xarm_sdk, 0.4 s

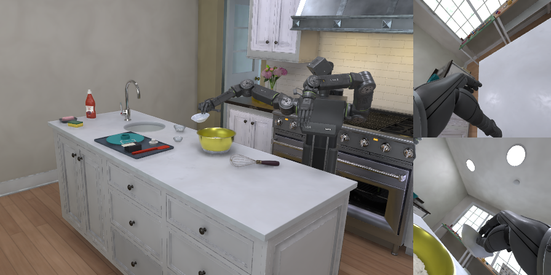R 377 -648 206, 84 19 -52, 50 12 86, 0, tips 13 39 102, 16 51 106, 2 48 104, -8 36 47, -18 35 43. L 571 -35 275, 0 0 -100, -100 0 0, 81, tips 13 10 103, 18 -89 104, 3 -90 105, -11 -90 102, -24 -88 86. Base. Camera 2339 239 711, -87 -39 -29, -41 91 2
right.set_servo_cartesian([377.1, -648.4, 205.5, 121.0, 0.2, 102.7])
right.set_gripper_position(0)
right.move_thumb(12.6, 39.4, 102.3)
right.move_index(16.3, 50.8, 105.7)
right.move_middle(1.9, 47.7, 103.9)
right.move_ring(-8.2, 35.6, 47.4)
right.move_little(-18.2, 34.8, 42.8)
left.set_servo_cartesian([571.2, -34.5, 275.0, 179.9, 0.1, -90.0])
left.set_gripper_position(850)
left.move_thumb(12.7, 10.3, 103.3)
left.move_index(17.7, -89.0, 104.2)
left.move_middle(3.3, -89.6, 105.2)
left.move_ring(-10.5, -90.1, 102.1)
left.move_little(-23.6, -87.9, 85.7)
base.move(0.0, 0.0, 0.0)

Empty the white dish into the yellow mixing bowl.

right.set_servo_cartesian([378.2, -644.2, 206.0, 122.0, 6.1, 102.7])
right.move_thumb(16.1, 62.3, 89.4)
right.move_index(16.7, 31.1, 96.5)
right.move_middle(4.0, 36.1, 96.7)
right.move_ring(-8.3, 35.1, 47.8)
right.move_little(-17.7, 34.0, 43.6)
left.set_servo_cartesian([571.3, -34.3, 274.8, 179.8, 0.1, -90.0])
